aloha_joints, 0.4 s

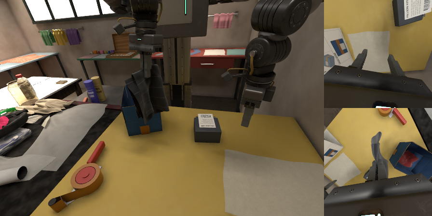R joints 114 -2 -114 103 -68 11 42, 487 -28 1188, 14 -9 -99, -49 -87 1, 3. L joints 90 40 -109 98 -71 -2 33, 516 309 1049, -1 0 -100, -91 41 1, 60. Torso joints 937. Base. Camera 957 141 1366, -81 -22 -54, -20 98 -8
[1.574, 0.697, -1.907, 1.709, -1.242, -0.036, 0.580, 0.54, 1.990, -0.031, -1.984, 1.801, -1.186, 0.197, 0.739, 0.03, 0.937, 0.000, 0.000, 0.000]

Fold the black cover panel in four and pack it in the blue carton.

[1.562, 0.696, -1.909, 1.703, -1.235, -0.044, 0.575, 0.54, 1.977, -0.034, -1.989, 1.800, -1.185, 0.184, 0.742, 0.01, 0.944, 0.000, 0.000, 0.000]
